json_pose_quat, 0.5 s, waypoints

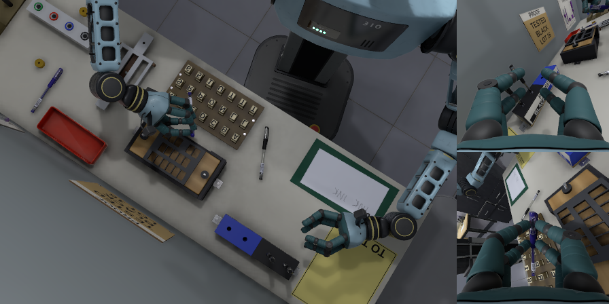R 379 -271 149, 1 80 -60, 64 -46 -61, 6, tips 19 -11 131, 19 11 131, -19 11 131, -19 -11 131. L 540 97 131, 41 -91 -2, -79 -34 -51, 24, tips 19 20 131, 19 -20 131, -19 -20 131, -19 20 131. Base. Camera 525 -109 1186, -11 -4 -99, -32 95 -1
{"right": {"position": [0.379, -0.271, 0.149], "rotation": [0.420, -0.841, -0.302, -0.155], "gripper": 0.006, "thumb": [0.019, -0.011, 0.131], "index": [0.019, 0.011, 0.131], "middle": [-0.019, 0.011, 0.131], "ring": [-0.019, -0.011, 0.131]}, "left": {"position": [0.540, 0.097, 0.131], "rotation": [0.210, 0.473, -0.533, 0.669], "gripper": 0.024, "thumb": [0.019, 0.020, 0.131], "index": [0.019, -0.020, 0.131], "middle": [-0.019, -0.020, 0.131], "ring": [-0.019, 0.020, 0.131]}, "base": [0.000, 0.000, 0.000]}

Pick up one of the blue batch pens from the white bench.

{"right": {"position": [0.411, -0.111, 0.157], "rotation": [0.584, -0.781, -0.172, -0.137], "gripper": 0.000, "thumb": [0.019, -0.007, 0.129], "index": [0.019, 0.004, 0.128], "middle": [-0.019, 0.003, 0.128], "ring": [-0.019, -0.003, 0.128]}, "left": {"position": [0.421, 0.052, 0.134], "rotation": [-0.020, 0.080, -0.722, 0.687], "middle": [-0.019, -0.020, 0.132], "ring": [-0.019, 0.021, 0.131]}}
